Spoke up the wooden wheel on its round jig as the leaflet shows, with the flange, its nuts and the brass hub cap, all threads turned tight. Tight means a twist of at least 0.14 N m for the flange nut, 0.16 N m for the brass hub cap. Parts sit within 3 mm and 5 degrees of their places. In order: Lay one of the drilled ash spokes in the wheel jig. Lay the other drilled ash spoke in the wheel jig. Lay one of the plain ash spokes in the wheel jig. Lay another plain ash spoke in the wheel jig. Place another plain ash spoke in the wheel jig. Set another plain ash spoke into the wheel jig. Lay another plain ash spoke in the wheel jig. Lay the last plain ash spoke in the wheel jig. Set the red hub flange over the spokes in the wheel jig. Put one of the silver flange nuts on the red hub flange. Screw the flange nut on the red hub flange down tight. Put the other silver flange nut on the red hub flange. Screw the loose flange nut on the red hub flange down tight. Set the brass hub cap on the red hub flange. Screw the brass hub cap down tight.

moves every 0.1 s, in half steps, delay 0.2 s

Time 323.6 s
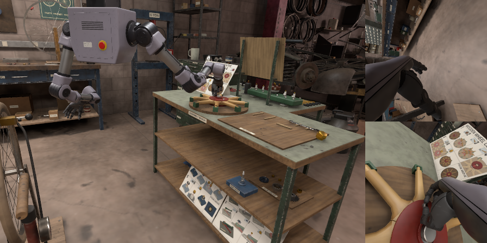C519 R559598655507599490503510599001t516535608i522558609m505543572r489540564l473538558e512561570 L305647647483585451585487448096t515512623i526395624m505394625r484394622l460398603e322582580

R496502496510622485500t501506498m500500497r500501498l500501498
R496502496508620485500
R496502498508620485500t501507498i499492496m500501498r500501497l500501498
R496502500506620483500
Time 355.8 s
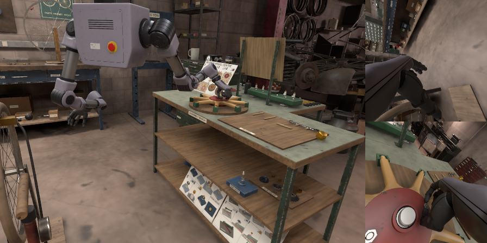C519 R572598632501600500594499466006t515532608i522561610m505543574r489540566l473538559e504562573 L328647610482585451584487448096t515512623i526395624m505394625r484394622l460398603e345582542

R504500498510388501500
R504500502512388499500
R502498502514388498500
R502498500514390496500
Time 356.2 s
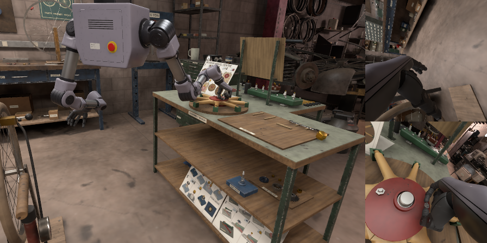C519 R572598633498600504592501538006t515531608i522561610m505544574r489540566l473538559e507571556 L328647609482585451584487448096t515512623i526395624m505394625r484394622l460398603e345582542

R504498500516388496500
R504500500515388494500
R502498500517396494500
R502498500512434497500
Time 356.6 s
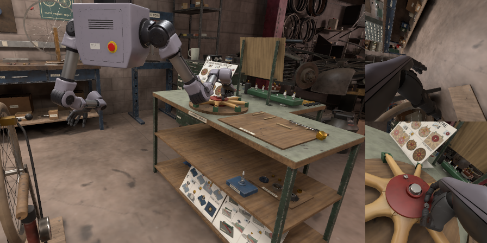C519 R572598633495599510538493592006t515531608i522561610m505544574r489540566l473538559e522570540 L328647609483585451584487448096t515512623i526395624m505394625r484394622l460398603e345582542

R502498500506474501500t500501500i500498500
Rt500505500i500495500
hold
Rt500499500i500498500
